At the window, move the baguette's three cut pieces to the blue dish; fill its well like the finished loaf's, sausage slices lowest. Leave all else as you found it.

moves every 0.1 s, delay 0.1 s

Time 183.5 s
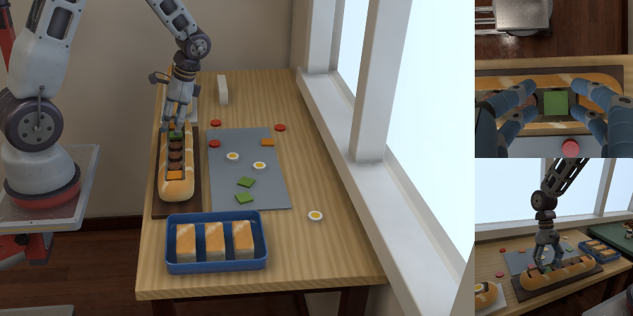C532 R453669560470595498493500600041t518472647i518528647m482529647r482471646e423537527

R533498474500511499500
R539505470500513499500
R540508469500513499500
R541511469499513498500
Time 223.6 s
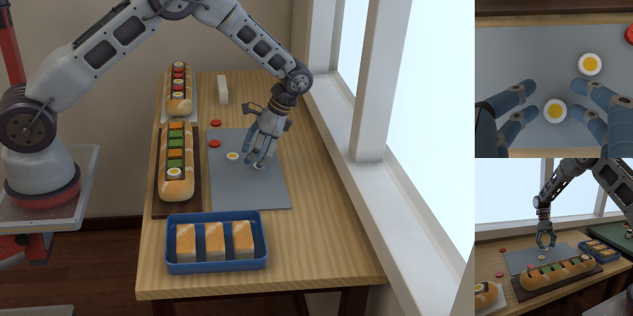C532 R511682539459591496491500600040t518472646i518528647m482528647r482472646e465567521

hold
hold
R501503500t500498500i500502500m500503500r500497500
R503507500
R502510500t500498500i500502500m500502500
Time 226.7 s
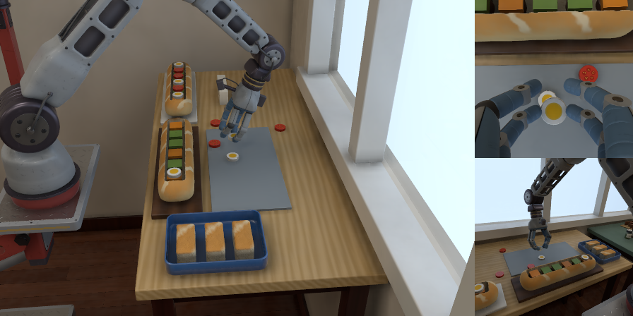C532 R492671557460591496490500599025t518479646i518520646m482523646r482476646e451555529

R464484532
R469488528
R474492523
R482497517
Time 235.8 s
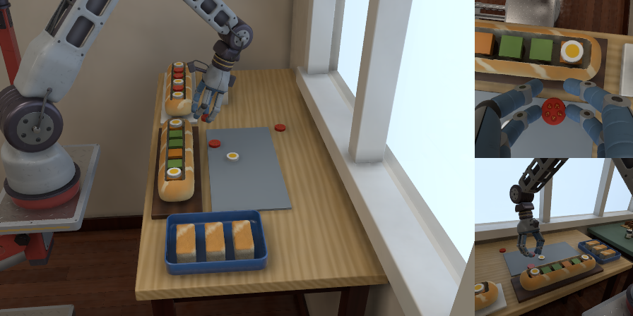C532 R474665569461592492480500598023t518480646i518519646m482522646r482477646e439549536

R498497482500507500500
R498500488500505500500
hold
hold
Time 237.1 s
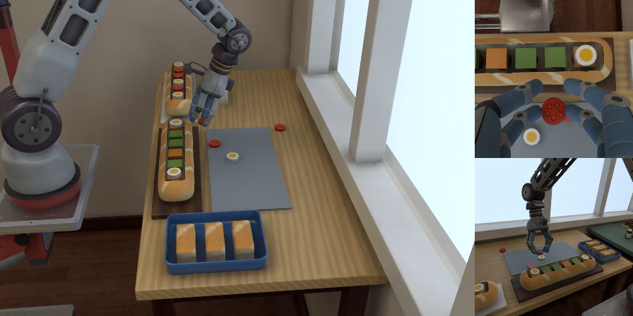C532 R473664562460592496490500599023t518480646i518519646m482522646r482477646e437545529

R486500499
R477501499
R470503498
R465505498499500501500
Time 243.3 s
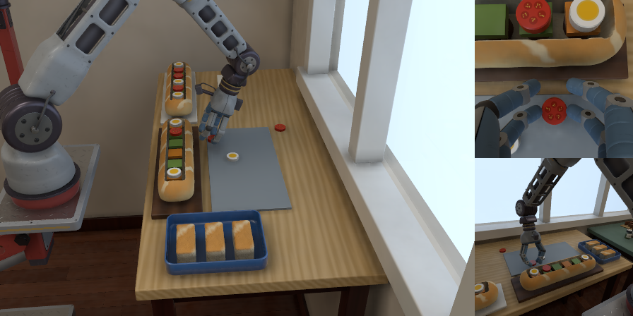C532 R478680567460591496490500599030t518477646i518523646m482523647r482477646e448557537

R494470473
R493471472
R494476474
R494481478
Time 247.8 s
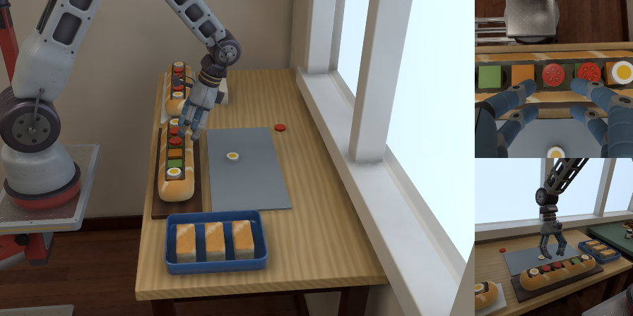C532 R468668549459591496491500600040t518472646i518528646m482528647r482472646e434541523

R546521504
R541522504
R532521504
R523519502
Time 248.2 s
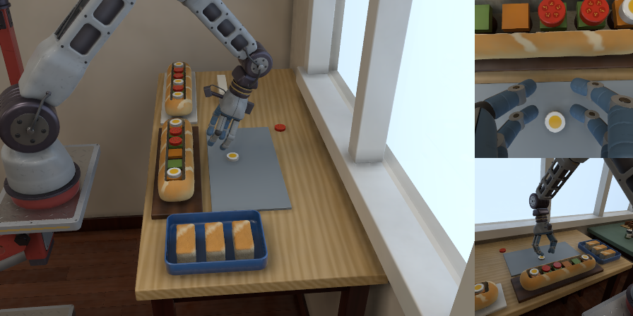C532 R487676551459591496491500600040t518472646i518528646m482528647r482472646e449553526

R514516501
R507512501
hold
R500502500
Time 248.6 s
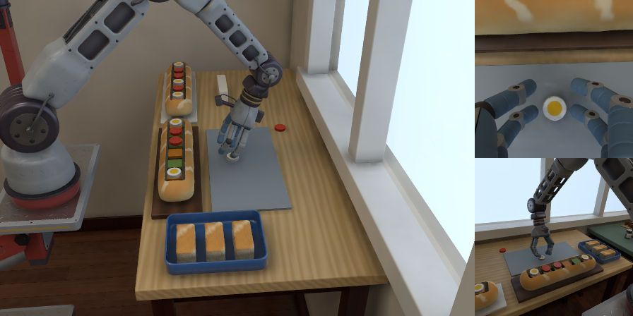C532 R493683552459591496491500600040t518472646i518528646m482528647r482472646e456560528

hold
hold
R500503500t500497500i500503500m500502500r500498500
R500507500
R500510500m500502500
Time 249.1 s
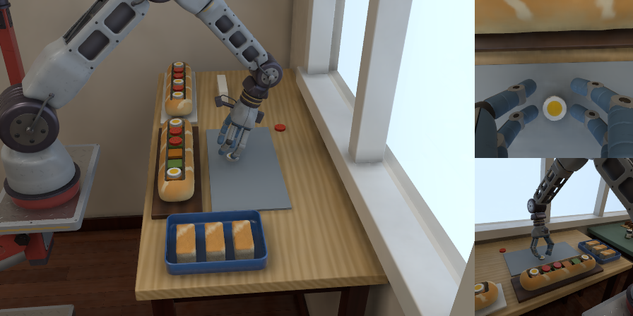C532 R493683552460591496491500600041t518472646i518528646m482528647r482471646e456560528

R500510500
R500506500
hold
hold
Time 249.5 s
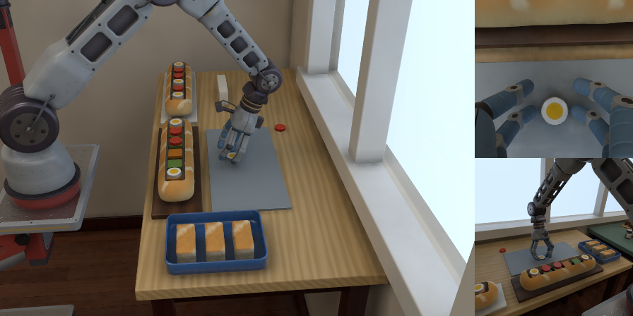C532 R493687552459591496491500600045t518469646i518531646m482530647r482470646e458562529

R500500500500499500500t500503500i500497500m500497500r500503500
Rt500506500i500493500m500493500r500506500
Rt500510500i500490500m500490500r500510500
Ri500493500m500493500r500507500
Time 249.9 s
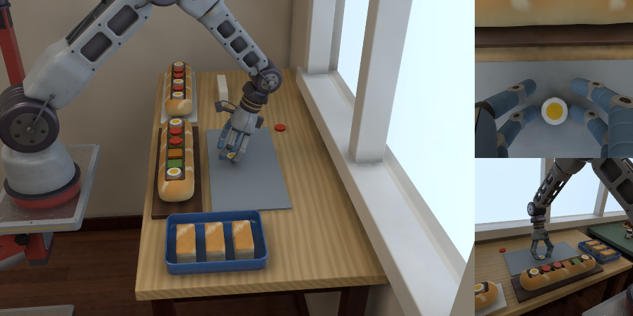C532 R493687552460591496490500599038t518473646i518527646m482526647r482473646e458562529

Rt500502500i500497500m500497500r500503500
Rm500498499
hold
hold
hold
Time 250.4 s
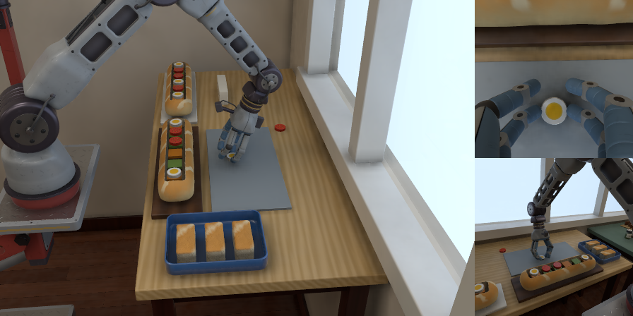C532 R493687552460591496490500599029t518477646i518522646m482524647r482476647e458562529

hold
R500497500
R499493500
R496487497
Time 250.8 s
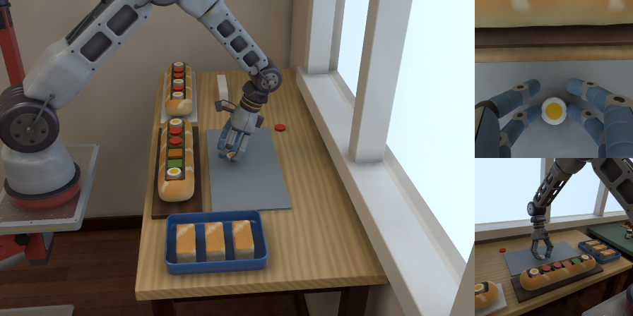C532 R493686552460591496490500599029t518477646i518522646m482523646r482476647e458562529

R492482493
R487476488
R482472483
R478470480
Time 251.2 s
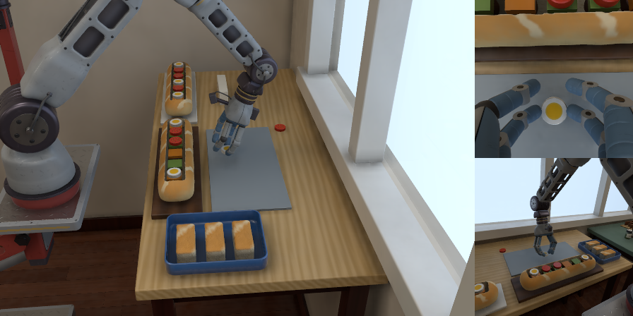C532 R488677548460591496490500599029t518477646i518522646m482523646r482476647e453556526

R476471479
R477476481
R481482484
R487490488r500502499
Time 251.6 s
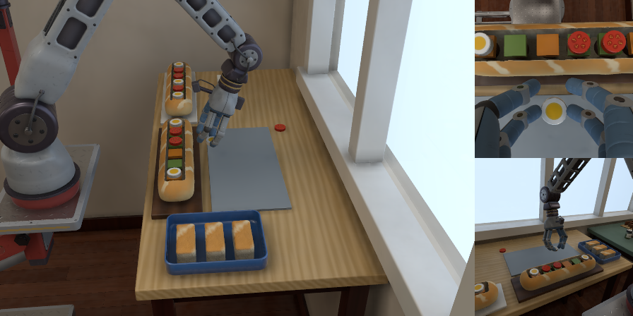C532 R478666539460592496490500599029t518477646i518522646m482523646r482476647e441544519

R492495492
R496499496
hold
hold
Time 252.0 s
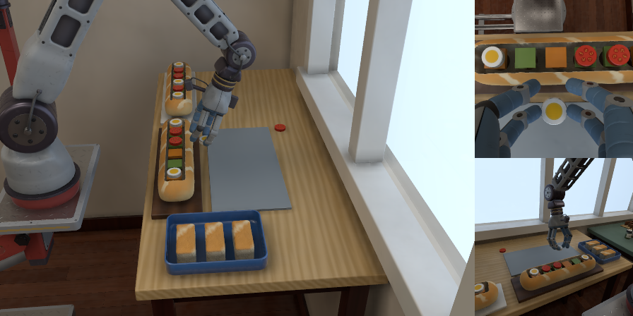C532 R475664536460591496490500599029t518477646i518522646m482523646r482476646e437541516

hold
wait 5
R493500500
R485500499
R477500498
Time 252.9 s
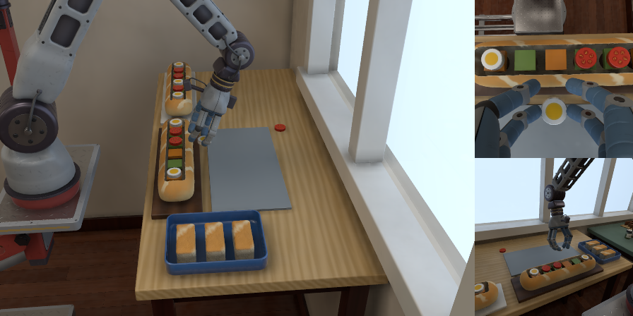C532 R473664536460591496490500599029t518477646i518522646m482523646r482476646e436541516

R471503498
R465505498
R465509498
R474513499
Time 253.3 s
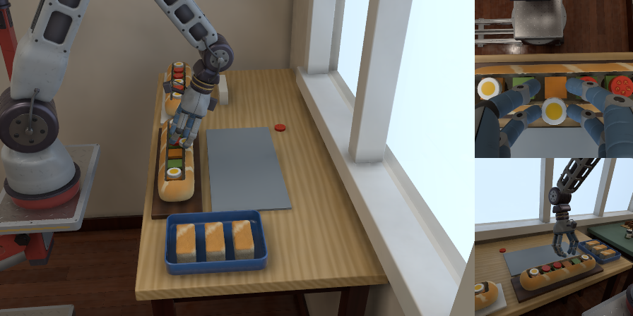C532 R460666535460591496490500599029t518477646i518522646m482523646r482476646e430537516

R486516499
R495512499
R499507500
hold
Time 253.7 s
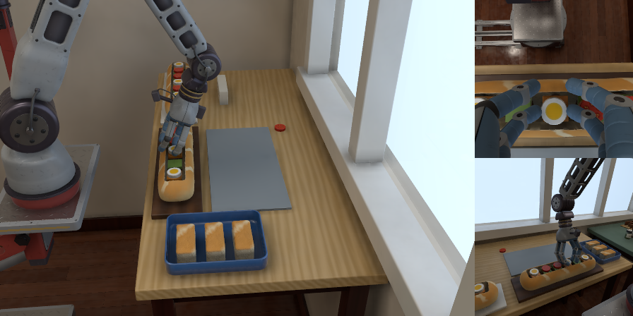C532 R454671535460591496490500599029t518477646i518522646m482523646r482476646e429537517

R500501500
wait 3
Ri500501500
Rt500498500i500502500m500500499r500499500
Rt500496500i500505500m500503500r500497500
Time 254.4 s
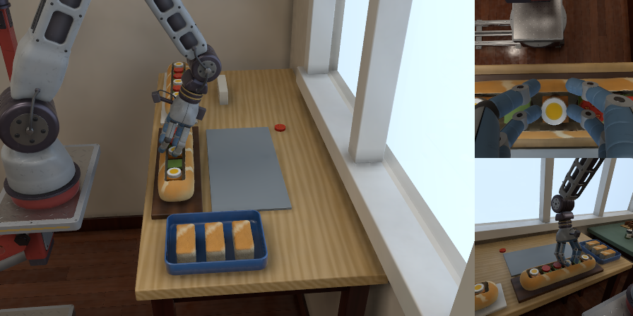C532 R454672535460591496490500599030t518477646i518522646m482524646r482476646e430538517

Rt500496500i500505500m500504500r500496500
Rt500497500
hold
R500499500
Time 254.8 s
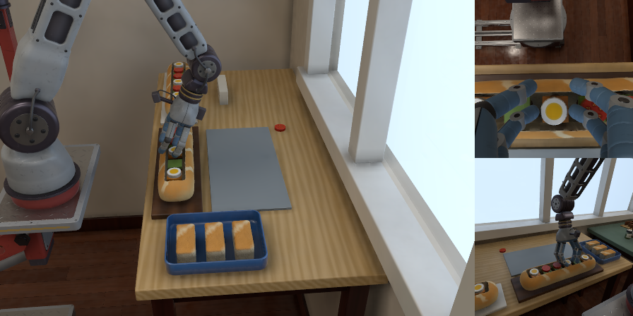C532 R454672535460591496490500599039t518473646i518527646m482527646r482472646e430538517

R500495500500501500500
R502490502
R507487506
R514488512500501500500
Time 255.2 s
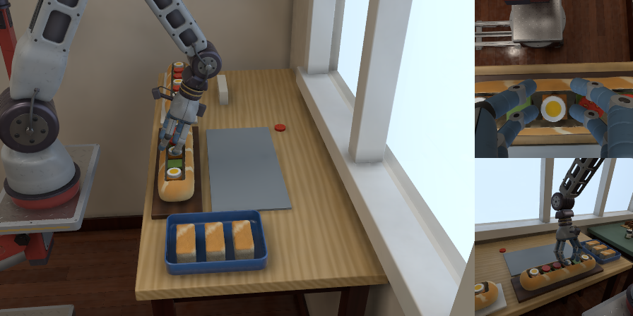C532 R455669536460591496491500600039t518472646i518528646m482527646r482472646e428537516

R524492520500502500500
R532498527500503500500
R536502531500504500500
R538503533500504500500
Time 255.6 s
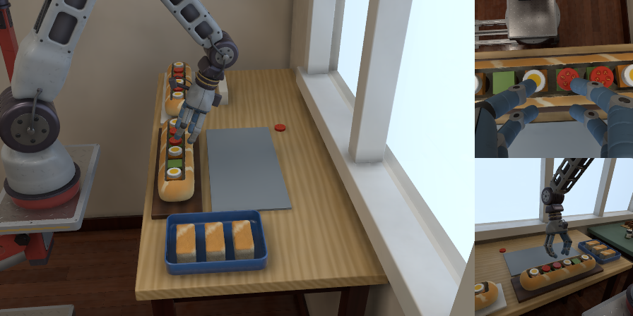C532 R466666545459591497494500600039t518472646i518528646m482527646r482472646e432539519

R539505534501504500500
R539506534501504500500
R539506533500504500500
R539507533500504500500
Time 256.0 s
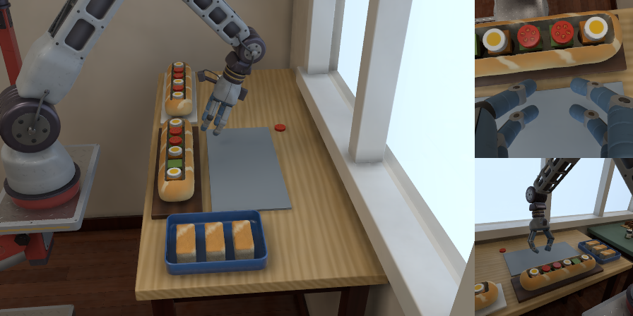C532 R483668560459591500500500600039t518472646i518528646m482527646r482472646e444549527

R539508533501504499500
R538509533501504499500
R538509533500505500500
R539510533500505500500
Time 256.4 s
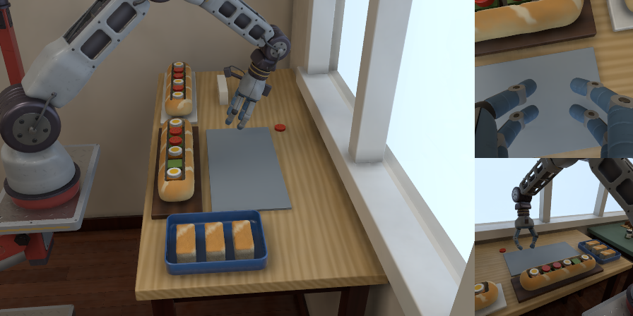C532 R501671575459591502506500600039t518472646i518528646m482527646r482472646e455562535

R538510533501504500500
R537511532501503499500
R536512531501504499500
R534512529500504500500
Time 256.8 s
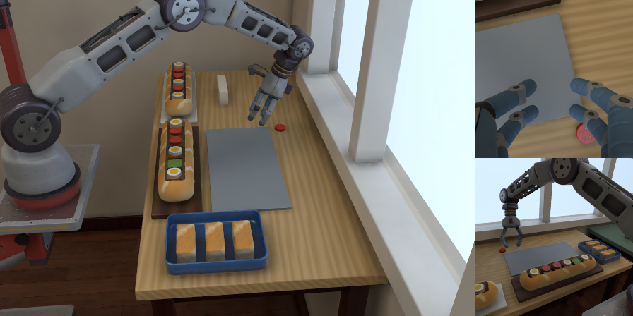C532 R517676589459591505512500599039t518472646i518528646m482527646r482472646e465581543

R528512524500503500500
R521511519501502499500
R514509512
R509509506
